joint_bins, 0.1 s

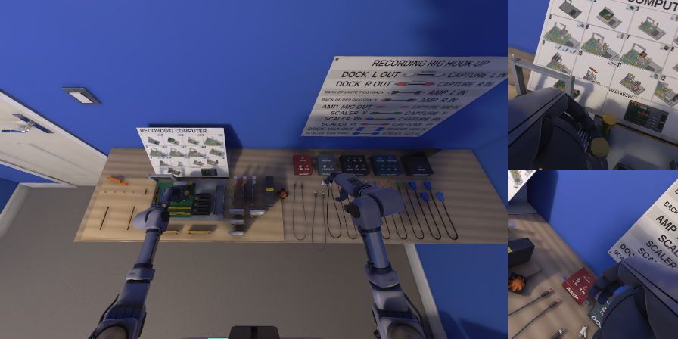R joints -7 27 123 29 -75 0, 432 -330 246, 0 0 -100, 96 26 0, 62, tips 15 8 124, 24 85 125, 5 85 125, -11 40 66, -27 38 59. L joints -9 22 87 45 -32 35, 463 353 81, 29 -63 -72, -84 -53 13, 9, tips 14 -30 124, 22 -62 125, 5 -45 63, -12 -43 56, -28 -40 51. Torso joints 776. Base. Head 0 66. Camera 220 0 926, 41 0 -91, 0 -100 0

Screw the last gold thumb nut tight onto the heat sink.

128 128 128 128 128 128 164 128 128 128 128 128 128 128 128 128 128 128 128 128 128 128 128 128 128 128 128 128 25 124 149 135 130 109 136 128 128 128 128 128 128 128 128 128 128 128 128 128 128 128
